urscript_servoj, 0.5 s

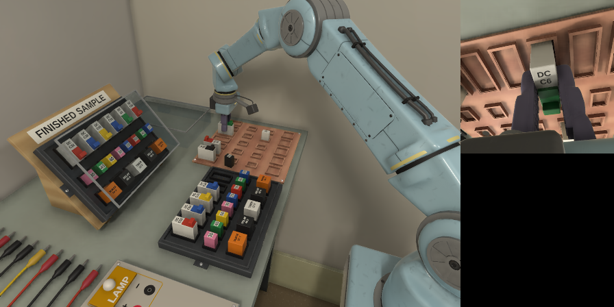R joints 40 57 4 67 -22 65 -55, 577 -400 888, 0 0 -100, 3 -100 0, 17. Torso joints 532. Base. Camera 265 350 1351, 30 -77 -57, -93 -37 1
servoj([0.6962, 1.0023, 0.0747, 1.1633, -0.3851, 1.1419, -0.9550])
rq_move(195)
set_torso([0.532])
set_base([0.000, 0.000, 0.0000])

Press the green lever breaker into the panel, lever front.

servoj([0.6940, 0.9797, 0.0735, 1.1599, -0.3915, 1.1732, -0.9657])
rq_move(222)
